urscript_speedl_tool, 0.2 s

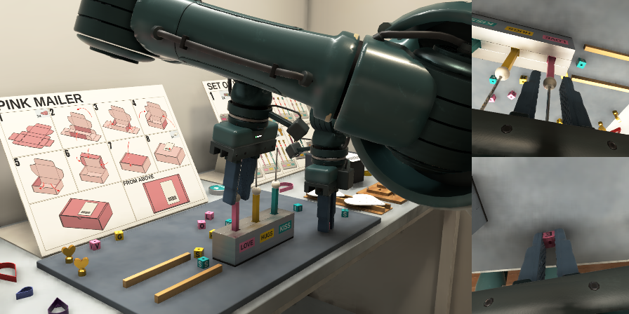R 175 343 939, 0 100 0, 54 0 84, 13. L 3 245 810, -13 99 11, -64 0 -77, 25. Base. Camera 370, 0 22 98, 100 -1 0

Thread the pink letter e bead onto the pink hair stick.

speedl(in_tool([0.023, -0.056, -0.148, 0.00, 0.00, 0.04]), a=5) # right
rq_move(235) # right
speedl(in_tool([0.159, 0.053, -0.059, 0.00, 0.00, 0.00]), a=5) # left
rq_move(196) # left
set_base([0.000, 0.000, 0.00])
